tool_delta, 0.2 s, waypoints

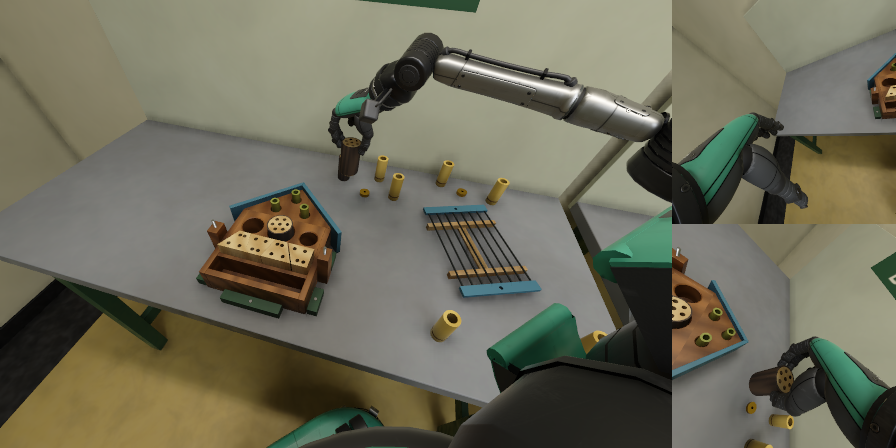R 48 314 517, 9 98 19, -82 -4 57, 36, tips 15 22 124, 24 73 125, 6 73 126, -10 42 56, -22 42 51. L -464 108 90, 0 100 0, 32 0 -95, 96, tips 15 12 123, 21 -106 124, 4 -106 125, -13 -107 122, -28 -104 102. Base. Head -28 43. Camera 505, 3 74 67, 100 -4 0

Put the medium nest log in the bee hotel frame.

R563529488502500506486t501516496i499491498m500491498r500500500l501499500 L500500500 B500500500
